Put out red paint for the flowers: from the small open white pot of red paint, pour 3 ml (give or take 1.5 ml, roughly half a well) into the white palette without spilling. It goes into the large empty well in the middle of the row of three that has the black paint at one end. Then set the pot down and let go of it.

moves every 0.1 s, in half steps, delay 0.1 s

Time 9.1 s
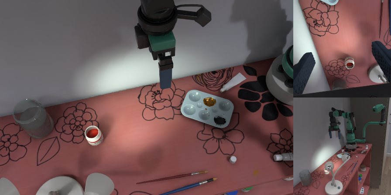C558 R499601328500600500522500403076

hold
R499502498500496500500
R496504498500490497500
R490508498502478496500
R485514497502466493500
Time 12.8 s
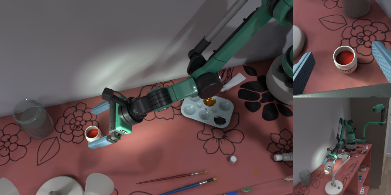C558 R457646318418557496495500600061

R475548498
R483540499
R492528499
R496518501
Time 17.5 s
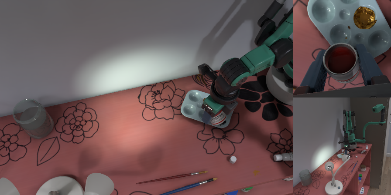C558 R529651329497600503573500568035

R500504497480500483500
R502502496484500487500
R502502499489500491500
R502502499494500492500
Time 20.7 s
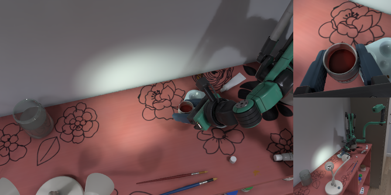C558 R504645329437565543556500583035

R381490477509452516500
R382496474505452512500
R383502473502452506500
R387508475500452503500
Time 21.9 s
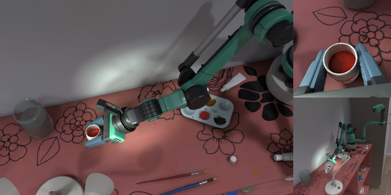C558 R453655318418557496495500600035

R498508501
hold
hold
R500502500500500500540
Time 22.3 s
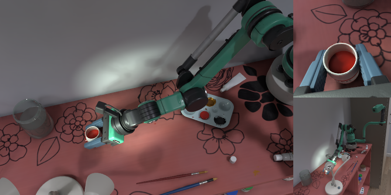C558 R453656318418557496495500600035

hold
hold
hold
hold
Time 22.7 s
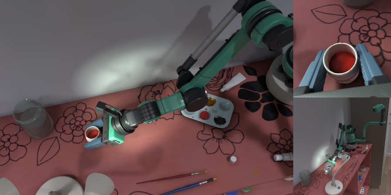C558 R453656318418557496495500600059

hold
hold
hold
R503496500
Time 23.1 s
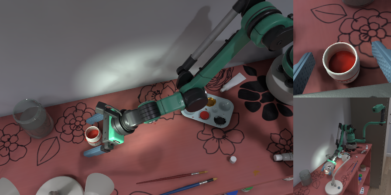C558 R453656318418557496495500600075

R508486501
R517470501
R524448501
R527428501
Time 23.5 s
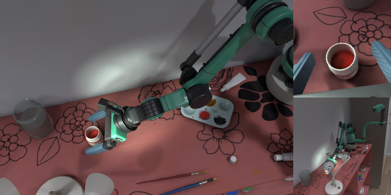C558 R456652318418557496495500600075

R524418501
R517424501
R510444499
R506466500
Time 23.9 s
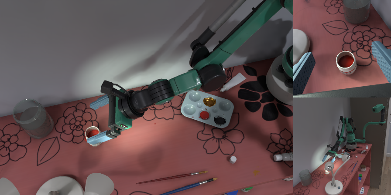C558 R460635318418557496495500600075

hold
hold
hold
hold
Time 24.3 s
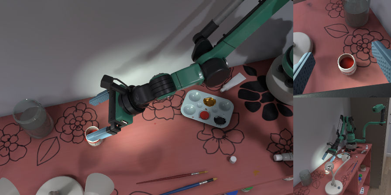C558 R460633318418557496495500600075

hold
hold
hold
hold
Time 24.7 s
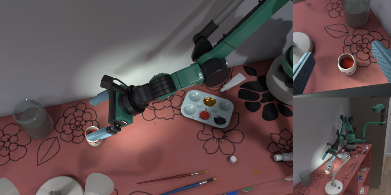C558 R460633318418557496495500600075

hold
hold
hold
hold
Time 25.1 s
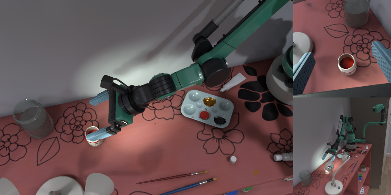C558 R460633318418557496495500600075

hold
hold
hold
hold
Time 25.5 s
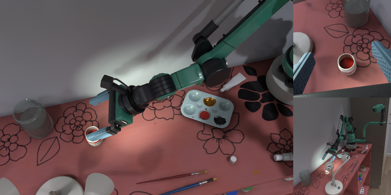C558 R460633318418557496495500600075

done
